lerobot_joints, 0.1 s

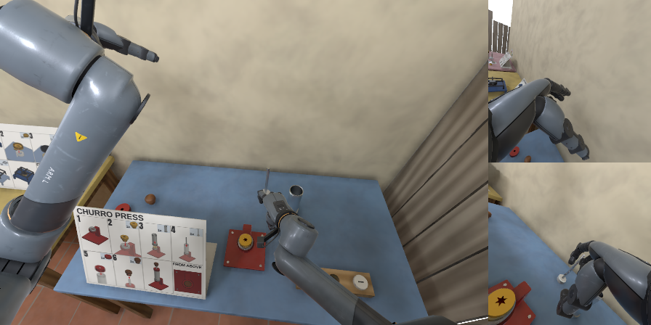R joints -12 26 -35 108 -28 -39 56, 495 -150 1001, 32 5 -95, 95 4 32, 33, tips 17 12 110, 27 80 112, 6 44 74, -13 41 66. L joints 44 31 -23 129 1 -100 110, 597 131 1500, 74 -45 -50, -58 -80 -13, 96, tips 17 13 122, 29 -106 124, 6 -107 125, -18 -107 121. Torso joints 904. Base. Camera 127 -14 1658, 67 -11 -73, -17 -99 0
{"right_j1.pos": -12.3, "right_j2.pos": 26.1, "right_j3.pos": -34.9, "right_j4.pos": 107.8, "right_j5.pos": -28.2, "right_j6.pos": -38.9, "right_j7.pos": 56.5, "right_grip.pos": 35, "right_thumb_x.pos": 17.2, "right_thumb_y.pos": 12.2, "right_thumb_z.pos": 110.2, "right_index_x.pos": 27.0, "right_index_y.pos": 80.2, "right_index_z.pos": 111.7, "right_middle_x.pos": 5.6, "right_middle_y.pos": 44.1, "right_middle_z.pos": 73.8, "right_ring_x.pos": -13.2, "right_ring_y.pos": 40.7, "right_ring_z.pos": 65.9, "left_j1.pos": 43.9, "left_j2.pos": 31.3, "left_j3.pos": -23.3, "left_j4.pos": 128.5, "left_j5.pos": 0.6, "left_j6.pos": -99.8, "left_j7.pos": 110.5, "left_grip.pos": 100, "left_thumb_x.pos": 16.8, "left_thumb_y.pos": 12.7, "left_thumb_z.pos": 121.9, "left_index_x.pos": 29.1, "left_index_y.pos": -105.9, "left_index_z.pos": 123.5, "left_middle_x.pos": 5.6, "left_middle_y.pos": -106.9, "left_middle_z.pos": 124.6, "left_ring_x.pos": -18.0, "left_ring_y.pos": -107.0, "left_ring_z.pos": 121.0, "t1.pos": 903.8, "forward.pos": 0.0, "left.pos": 0.0, "turn_left.pos": 0.0}

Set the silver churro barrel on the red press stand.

{"right_j1.pos": -8.9, "right_j2.pos": 31.4, "right_j3.pos": -31.0, "right_j4.pos": 106.0, "right_j5.pos": -23.2, "right_j6.pos": -36.2, "right_j7.pos": 55.9, "right_grip.pos": 34, "right_thumb_x.pos": 17.1, "right_thumb_y.pos": 12.1, "right_thumb_z.pos": 110.8, "right_index_x.pos": 27.3, "right_index_y.pos": 81.1, "right_index_z.pos": 111.7, "right_middle_x.pos": 5.6, "right_middle_y.pos": 44.4, "right_middle_z.pos": 73.9, "right_ring_x.pos": -13.4, "right_ring_y.pos": 41.0, "right_ring_z.pos": 65.8, "left_j1.pos": 43.9, "left_j2.pos": 31.3, "left_j3.pos": -23.4, "left_j4.pos": 128.4, "left_j5.pos": 0.5, "left_j6.pos": -99.8, "left_j7.pos": 110.5, "left_grip.pos": 100, "left_thumb_x.pos": 16.8, "left_thumb_y.pos": 12.7, "left_thumb_z.pos": 121.9, "left_index_x.pos": 29.1, "left_index_y.pos": -105.9, "left_index_z.pos": 123.5, "left_middle_x.pos": 5.6, "left_middle_y.pos": -106.9, "left_middle_z.pos": 124.6, "left_ring_x.pos": -18.0, "left_ring_y.pos": -107.0, "left_ring_z.pos": 121.0, "t1.pos": 904.0, "forward.pos": 0.0, "left.pos": 0.0, "turn_left.pos": 0.0}
